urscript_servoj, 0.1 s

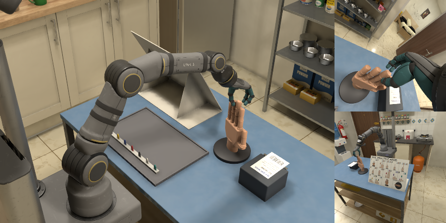R joints -8 30 -16 76 -9 39 29, 633 -58 234, 4 1 -100, 89 -45 3, 28, tips 12 19 104, 20 60 105, 5 60 105. Torso joints 574. Base. Camera -349 -849 1111, 52 62 -59, 77 -64 0
servoj([-0.1406, 0.5274, -0.2766, 1.3205, -0.1489, 0.6833, 0.5057])
rq_move(165)
set_thumb([0.012, 0.019, 0.104])
set_index([0.020, 0.060, 0.105])
set_middle([0.005, 0.060, 0.105])
set_torso([0.574])
set_base([0.000, 0.000, 0.0000])

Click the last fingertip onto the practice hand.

servoj([-0.1340, 0.5195, -0.2727, 1.2902, -0.1433, 0.7195, 0.4925])
set_index([0.021, 0.060, 0.105])
set_middle([0.006, 0.060, 0.105])
